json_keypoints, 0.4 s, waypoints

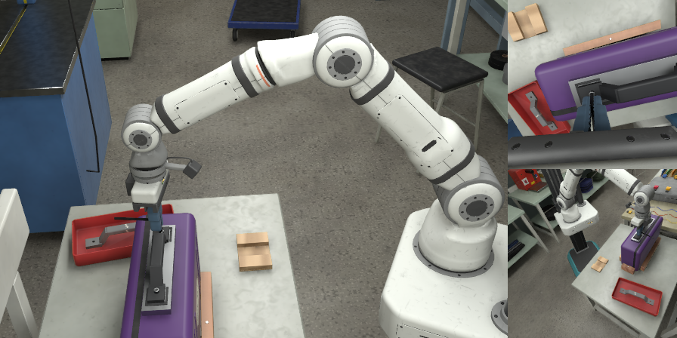R 618 253 985, 0 0 -100, -30 95 0, 4. Base. Camera 61 1035 1793, 32 -74 -59, -92 -39 -2
{"arm": {"points": [618.2, 253.2, 1105.4, 621.7, 241.4, 985.5, 614.4, 264.7, 985.4]}, "base": [0.0, 0.0, 0.000]}

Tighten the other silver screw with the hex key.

{"arm": {"points": [618.3, 251.3, 1103.1, 618.2, 241.1, 983.1, 618.3, 261.2, 983.1]}, "base": [-0.2, 0.0, 0.000]}
